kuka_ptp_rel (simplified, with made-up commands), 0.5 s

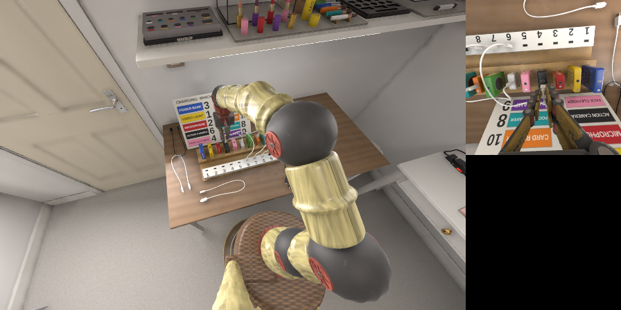R joints -25 -2 51 73 -1 54 11, 559 239 146, 6 1 -100, -25 97 -1, 11. Torso joints 128. Base. Camera 44 194 824, 51 0 -86, 1 -100 0

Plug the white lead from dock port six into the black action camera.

PTP_REL {A1 0.03, A2 -0.17, A3 1.17, A4 1.14, A5 -0.04, A6 -2.11, A7 0.03}
GRIP(2.2)
